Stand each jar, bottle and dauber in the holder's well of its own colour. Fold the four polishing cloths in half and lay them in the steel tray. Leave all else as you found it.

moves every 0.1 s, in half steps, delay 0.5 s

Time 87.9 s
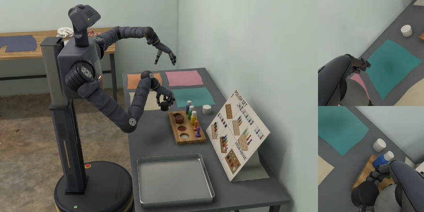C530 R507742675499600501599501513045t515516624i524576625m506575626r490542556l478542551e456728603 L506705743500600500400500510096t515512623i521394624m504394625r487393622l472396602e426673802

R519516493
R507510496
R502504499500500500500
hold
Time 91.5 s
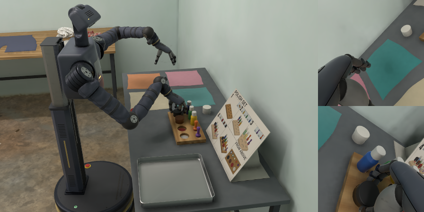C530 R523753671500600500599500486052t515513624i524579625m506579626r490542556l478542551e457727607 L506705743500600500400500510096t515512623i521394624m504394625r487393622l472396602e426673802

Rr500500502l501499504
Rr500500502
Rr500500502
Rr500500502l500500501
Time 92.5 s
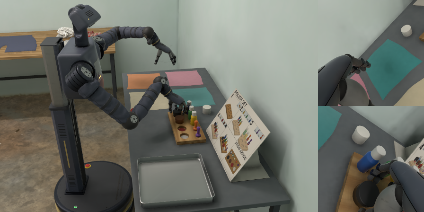C530 R523753671500600500599500486060t515509624i524584625m506584626r490540565l479539559e457727607 L506705743500600500400500510096t515512623i521394624m504394625r487393622l472396602e426673802

R449472509498472501500
R443486511500466500500
R440492509500464500500
R440494509501464502500e498494461
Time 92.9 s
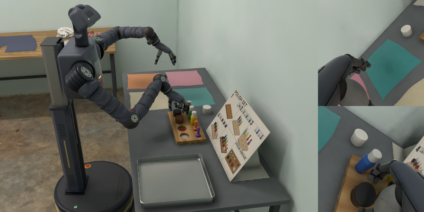C530 R521747671500600501599500488060t515509624i524584625m506584626r490540566l479539560e459726607 L506705743500600500400500510096t515512623i521394624m504394625r487393622l472396602e426673802

R441494511501466502500e507484455
R442498509500466500500e501490463
R440500509501464502500e492502471
R439502510501464502500e488504476
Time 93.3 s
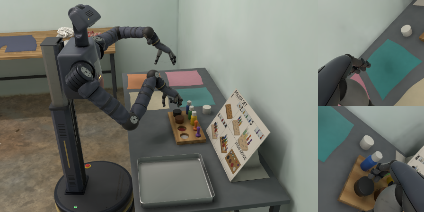C530 R511741673501600500600499510069t515505624i524589625m506589626r490540566l479539560e456728602 L506705743500600500400500510096t515512623i521394624m504394625r487393622l472396602e426673802

R440502509501466502500e488504478
R440504509500466500500
R440506509500464500500
R439506510501464502500
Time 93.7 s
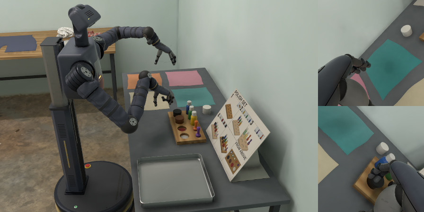C530 R498740675501600500594499535070t515505624i524589625m506589626r490540566l479539560e456726594 L506705743500600500400500510096t515512623i521394624m504394625r487393622l472396602e426673802

R436506509501466502500
R432508510500466500500
R430510510500466500500
R432516510501468502500
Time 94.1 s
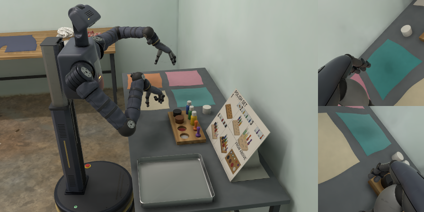C530 R485741677501600500581499558070t515505624i524589625m506589626r490540566l479539560e454727589 L506705743500600500400500510096t515512623i521394624m504394625r487393622l472396602e426673802

R438524508501474502500
R452526506500482500500
R468522504500490500500
R484512502500494500500
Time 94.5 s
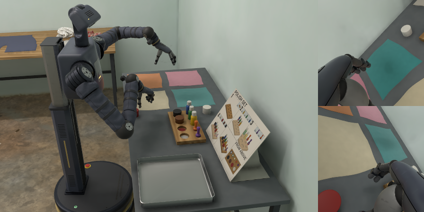C530 R471743679501600500564500577070t515505624i524589625m506589626r490540566l479539560e451728586 L506705743500600500400500510096t515512623i521394624m504394625r487393622l472396602e426673802

R494504502
hold
hold
R501514498t500502500i500499500m500498500
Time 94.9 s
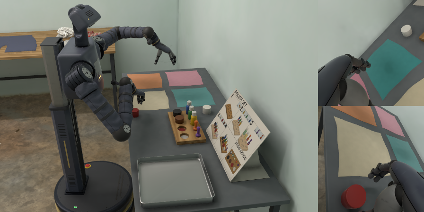C530 R459747680501600500550500587070t515505624i524589625m506589626r490540566l479539560e447730585 L506705743500600500400500510096t515512623i521394624m504394625r487393622l472396602e426673802

R501528498501500502500t500504500
R501534498t501510500i499496500m500496499r500500499l500501498
R501530498t500503500i500499500m500499500r499500500l501500500
R499520498t500498500i500499500m500499500r500500501
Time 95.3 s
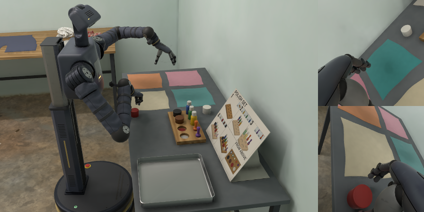C530 R458748680501600500548500588070t515505624i524589625m506589626r490540566l479539560e447731585 L506705743500600500400500510096t515512623i521394624m504394625r487393622l472396602e426673802

Rr500500501l500500501
R500500500
hold
hold
